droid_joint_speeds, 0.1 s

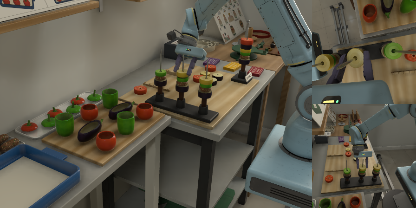R joints -5 29 -26 108 28 84 19, 523 2 168, 1 61 -79, 100 -3 0, 40. Torso joints 465. Camera -20 1098 636, 45 -78 -45, -86 -51 2

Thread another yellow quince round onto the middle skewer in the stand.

[0.02, 0.02, 0.01, 0.02, 0.02, -0.01, -0.03, 0.30, 0.000]
